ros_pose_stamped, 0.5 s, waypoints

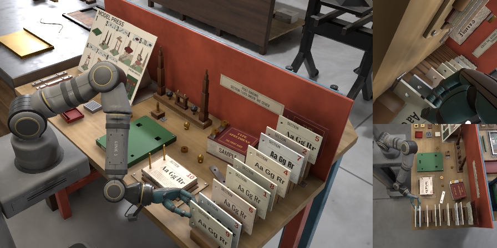R 262 -476 947, 12 -98 -17, 99 12 0, 9, tips 13 28 105, 18 50 105, 4 50 105. Base. Camera -235 -949 1765, 56 57 -60, 72 -69 3
pose: {position: {x: 0.2624, y: -0.4759, z: 0.9474}, orientation: {x: 0.507, y: 0.573, z: -0.428, w: 0.481}}
gripper: {position: 0.0094}
thumb: {thumb_x: 0.0129, thumb_y: 0.0280, thumb_z: 0.1047}
index: {index_x: 0.0176, index_y: 0.0500, index_z: 0.1052}
middle: {middle_x: 0.0036, middle_y: 0.0501, middle_z: 0.1051}
base: {forward: 0.0000, left: 0.0000, turn_left: 0.000}

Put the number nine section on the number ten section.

pose: {position: {x: 0.2625, y: -0.4760, z: 0.9475}, orientation: {x: 0.506, y: 0.575, z: -0.429, w: 0.480}}
gripper: {position: 0.0000}
thumb: {thumb_x: 0.0134, thumb_y: 0.0408, thumb_z: 0.1018}
index: {index_x: 0.0172, index_y: 0.0418, index_z: 0.1037}
middle: {middle_x: 0.0036, middle_y: 0.0442, middle_z: 0.1051}
